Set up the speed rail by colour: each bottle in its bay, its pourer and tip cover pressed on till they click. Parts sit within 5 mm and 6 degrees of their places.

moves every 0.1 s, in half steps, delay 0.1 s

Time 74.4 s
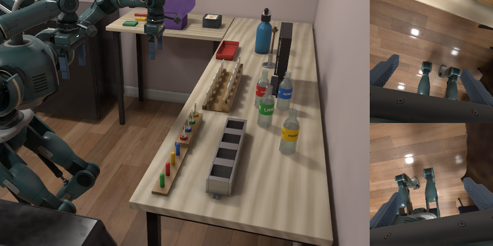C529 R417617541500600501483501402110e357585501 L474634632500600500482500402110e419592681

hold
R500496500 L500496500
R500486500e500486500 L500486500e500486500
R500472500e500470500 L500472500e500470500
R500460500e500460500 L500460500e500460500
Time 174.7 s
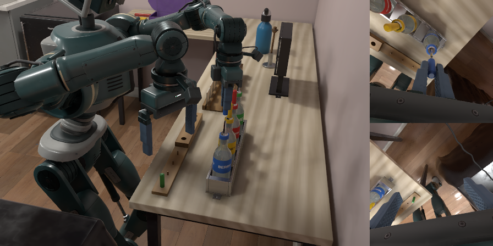C529 R498608423500600500430500428110e427575413 L533623493500600500517500401014e516576566

L502528500
L500530500e504506504
L500532500
L500538500
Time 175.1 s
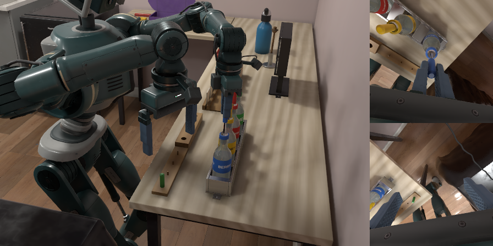C529 R498608423500600500430500428110e427575413 L533629493500600500517500401014e517578567

L500548500
L502546500
L500540500
L500534500
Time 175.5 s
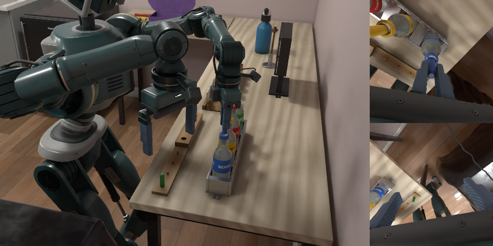C529 R498608423500600500430500428110e427575413 L533638493500600500517500401014e519582567

L500542500
L500542500
L500540500
L500526500
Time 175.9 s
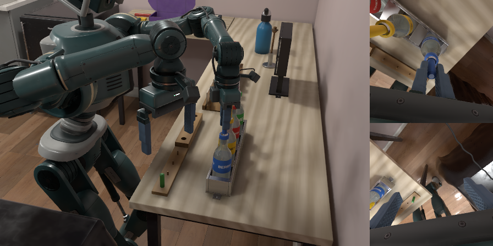C529 R497608424500600500430500428110e427575413 L533639493501600499517499402014e519582568

L500504500
L500488500
L500474500
L498476500
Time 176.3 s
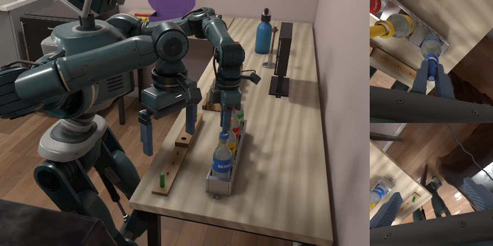C529 R498609423500600500430500428110e427575413 L533638493500600500517500401014e519583567

L498490500
L500496498
hold
L500498500
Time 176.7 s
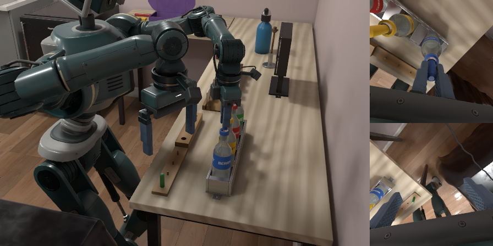C529 R498608423500600500430500428110e427575413 L533636493500600500517500401014e519581567

hold
hold
L500506500
L502514500
L502518500
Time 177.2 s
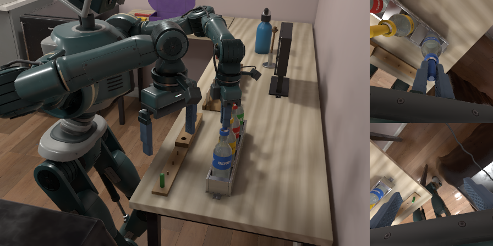C529 R498608423500600500430500428110e427575413 L533637493500600500517500401014e519581567

L502516500500500500512
L500510500
hold
hold
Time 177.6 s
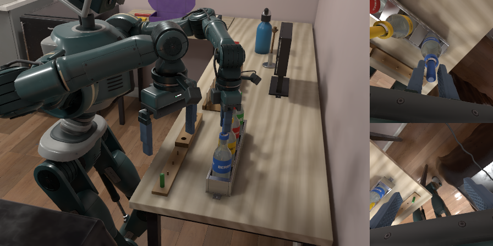C529 R498608423500600500430500428110e427575413 L534640493500600500517500401026e519583567

L500498500
L500486500
L500472500
L500448500
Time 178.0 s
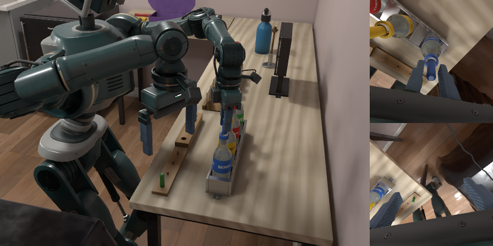C529 R498608423500600500430500428110e427575413 L534638493500600500517500401026e519583567

L498432500500500500503
L492436500
L482458497
L468494495
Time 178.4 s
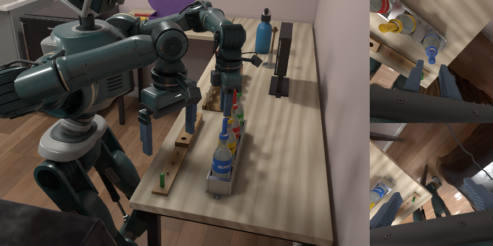C529 R498608423500600500430500428110e427575413 L532625493500600500517500401029e517577567

L450530492e500498504
L440558491e504506502
L434572489
L432578489
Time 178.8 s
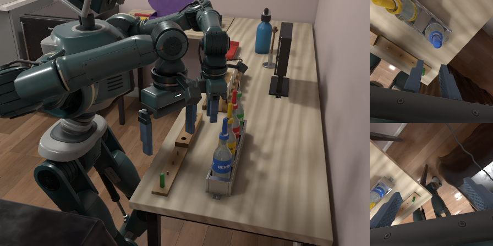C529 R498608423500600500430500428110e427575413 L522633491500600500517500401029e517576567

L432580489
L432580489
L432580491
L432580491
